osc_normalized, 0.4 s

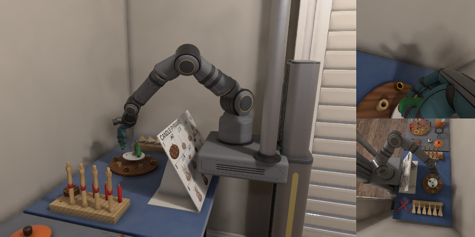R 554 17 128, -1 6 -100, 73 -68 -5, 13, tips 13 26 104, 20 50 104, 3 51 106. Base. Camera -5 1032 537, 27 -93 -25, -96 -28 0

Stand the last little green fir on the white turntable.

[0.015, -0.124, -0.112, -0.012, -0.011, -0.222, 1.00, 0.000, 0.000, 0.000, 0.000, 0.000, 0.000, 0.000, 0.000, 0.000, 0.000, 0.000, 0.000]
